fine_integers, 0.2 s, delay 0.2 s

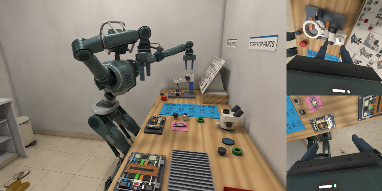R 336 -343 332, 0 0 -100, 0 -100 0, 110. L 546 417 265, 2 0 -100, 100 7 2, 41. Base. Camera 561 -1167 484, -27 92 -29, 96 27 -5
33617,-34305,33247,-31415,-3,-4,11000,54556,41685,26514,21315,22961,225,4125,0,0,0

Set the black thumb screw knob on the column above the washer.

33651,-34294,33227,-31414,-4,1,11000,52957,41035,27276,21325,22969,164,4125,-6,1,0
